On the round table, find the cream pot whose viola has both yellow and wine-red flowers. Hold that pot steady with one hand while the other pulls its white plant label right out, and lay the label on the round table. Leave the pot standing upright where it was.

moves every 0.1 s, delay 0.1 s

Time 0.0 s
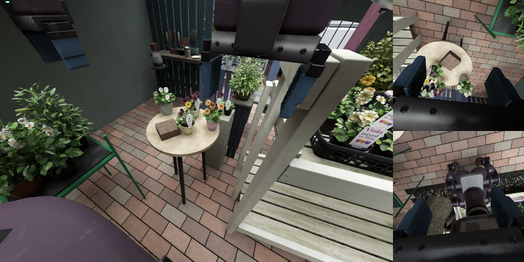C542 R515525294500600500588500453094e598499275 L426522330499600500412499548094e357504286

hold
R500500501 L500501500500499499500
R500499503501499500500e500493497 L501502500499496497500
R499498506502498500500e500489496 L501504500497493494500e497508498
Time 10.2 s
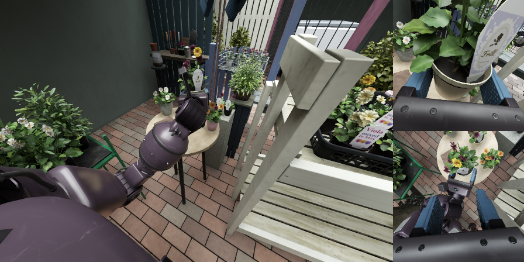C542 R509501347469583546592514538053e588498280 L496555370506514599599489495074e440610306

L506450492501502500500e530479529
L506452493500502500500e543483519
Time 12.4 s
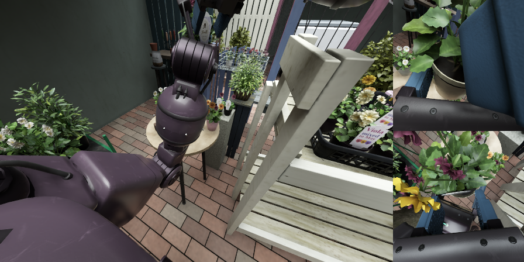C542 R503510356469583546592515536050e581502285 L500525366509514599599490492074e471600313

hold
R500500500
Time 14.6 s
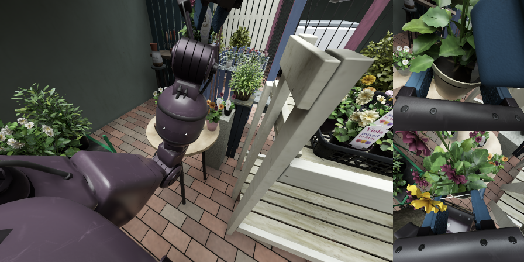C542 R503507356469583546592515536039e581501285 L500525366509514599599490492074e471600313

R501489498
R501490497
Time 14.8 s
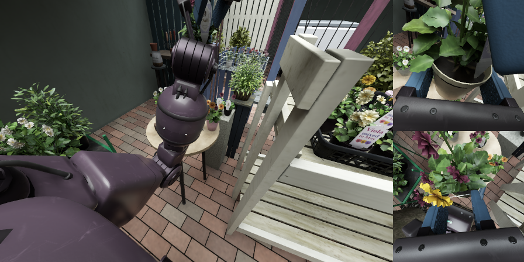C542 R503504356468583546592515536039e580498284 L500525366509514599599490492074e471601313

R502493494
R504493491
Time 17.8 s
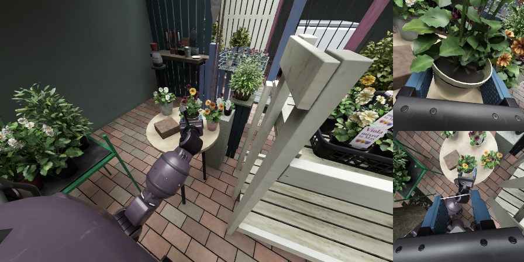C542 R508492348469583546592515536039e585492280 L491597379497514599599489504074e441624273

L494532511
L495527511500499500500
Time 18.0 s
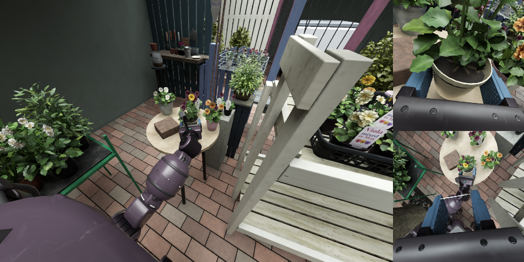C542 R508492348469583546592515536039e585493280 L489604381496514599599490505074e441625271

L494524511500499500500
L495518510500499500500
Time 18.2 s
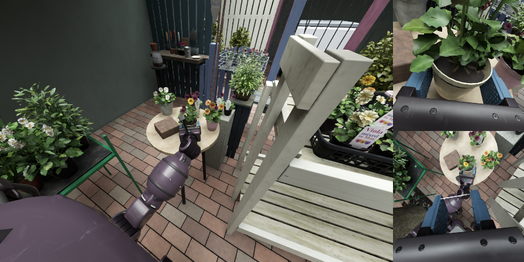C542 R508492348469583546592515536039e585492280 L488610384496514599599490506074e441625271

L496514509500499500500
L497509507
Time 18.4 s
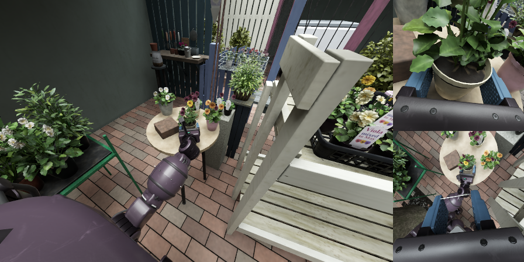C542 R508492348469583546592515536039e585493280 L487613386495514599599489506074e441625271

L497506506
L498503503
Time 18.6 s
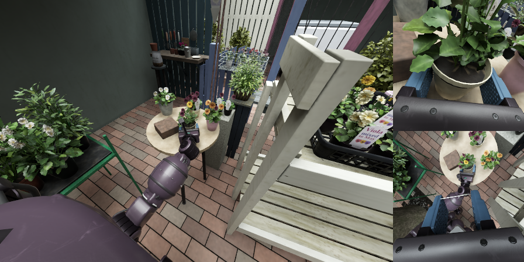C542 R508492348469583546592515536039e585492280 L486615387495514599599490507074e441625271

L499501501500500500515
hold
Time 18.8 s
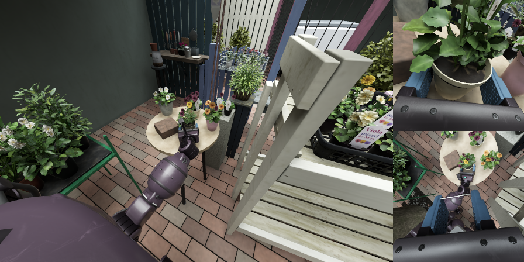C542 R508492348469583546592515536039e585493280 L486615388495513599599490507074e441624272

hold
L500501500
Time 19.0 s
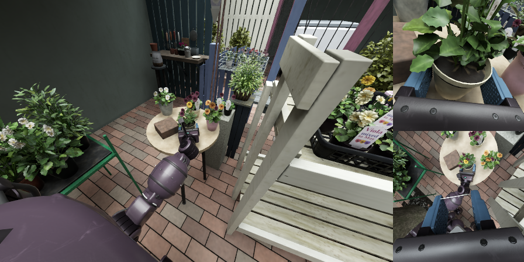C542 R508492348469583546592515536039e585493280 L486616388495513599599490507089e441624272

hold
hold
hold
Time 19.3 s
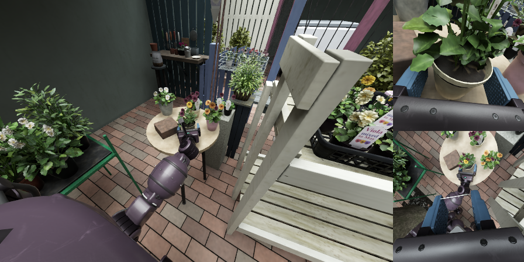C542 R508492348469583546592515536039e585493280 L486616388495514599599490507089e441624272

hold
R500501499500499500500 L500499489
R500502498500498500500 L501496477501500499500e494503482
R501503495500497500500 L502486467505503497500
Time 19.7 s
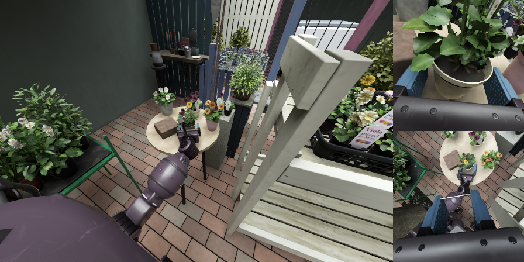C542 R508492348468583545592515537039e585493280 L486616385495514599599490507089e440625268

R501502494499497500500 L502474467510506495500
R501504493499496500500 L501468470513509493500
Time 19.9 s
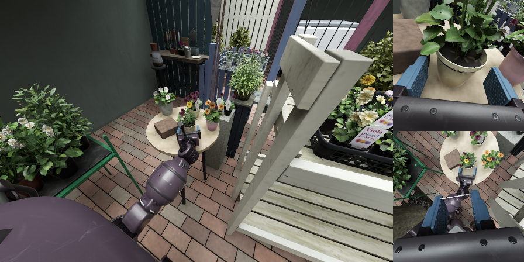C542 R508493347467583545591515539039e586494280 L487612378497510599599487504089e437626263

R501505492499495500500 L502466476514510491500
R502507491499495500500 L503465480514511490500
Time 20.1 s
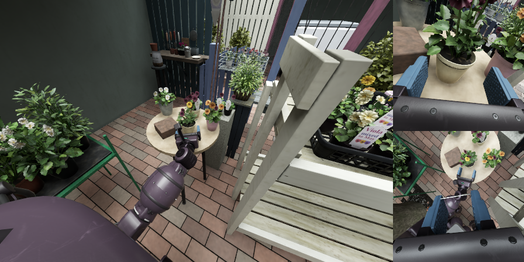C542 R508493346466584543590515541039e586494280 L487607374502503600599483498089e435626261

R502506491499495500500 L505464481514512489500
R501506491499494500500 L505464482513513488500
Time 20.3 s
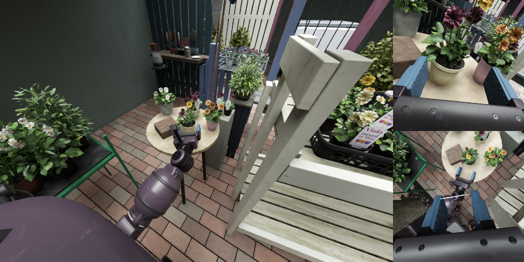C542 R509495344465584542589515544039e588495280 L488600370510493599597477489089e433626258

R501506491499494500500 L505466483511513487500
R502507491499495500500 L505466484510513487500
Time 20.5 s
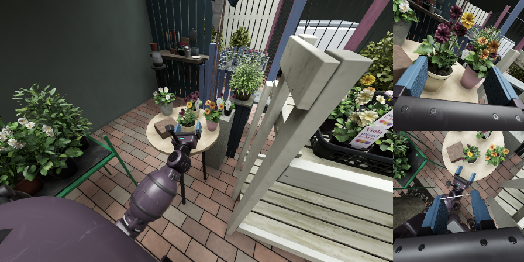C542 R509496342463584540587515547039e589496280 L489593366517483597593471478089e431626255

R502506491499495499500 L505466484510513487496
R502505491499495499500 L506466485509514487500
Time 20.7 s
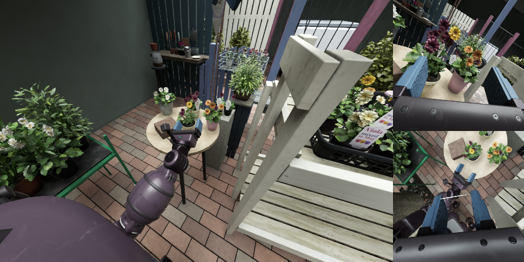C542 R509497340462584538585516550039e591498279 L490587363524475594588465468089e430626254

R501506491499494500500 L506467485508515488496
R502507491499494500500 L506468486508515488495
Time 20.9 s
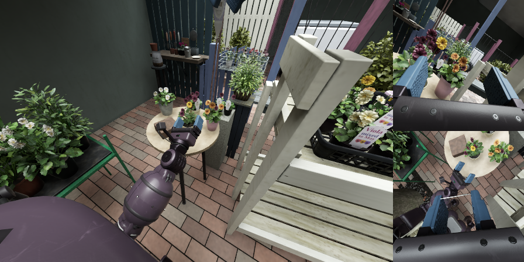C542 R510498338461585536583515554039e593499279 L492578359532465588579459455085e430626252

R502506491499495500500 L506468486508516488500
R502505490500495500500 L507468487507516488500
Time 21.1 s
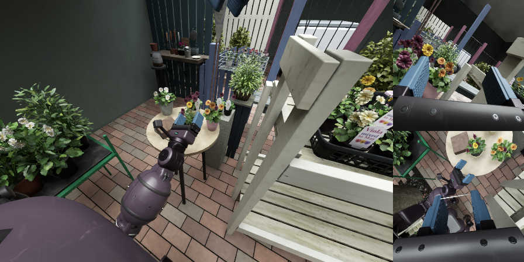C542 R510500336459585534581516557039e594501278 L493572356538458582570455445085e432626252

R501505491500495500500 L506469487507516489500
R501507491499494500500 L506471487506517489496
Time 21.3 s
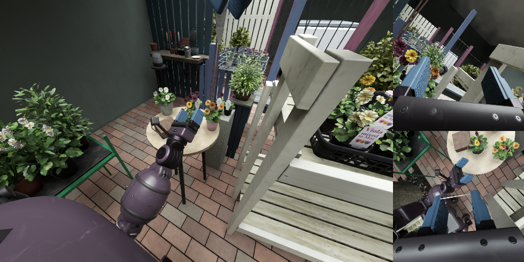C542 R511500335459585533579516559039e595501278 L494567354542452577562453437081e432626252

R502506491499494500500 L506471487506517489500
R502506491499495500500 L506471488506517489496
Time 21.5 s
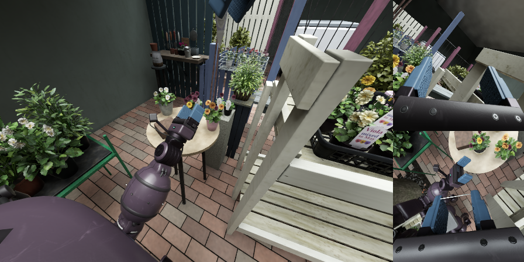C542 R511502333457585531577516562039e596503278 L495561351547446570551452429077e434626253

R502506491499495500500 L506472488507517490500
R502506491499495500500 L506473488507518491496
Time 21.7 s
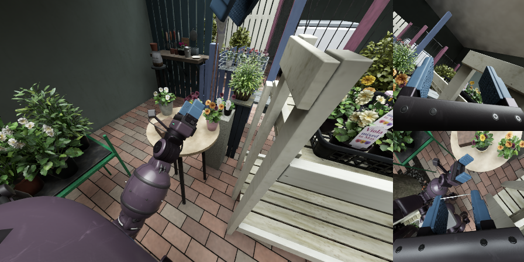C542 R511503331456585529574516565039e597504278 L496555349550439562538452421073e435626255

R501506491499494500500 L505474488507518491500
R501505491499495500500 L505474488507518491496
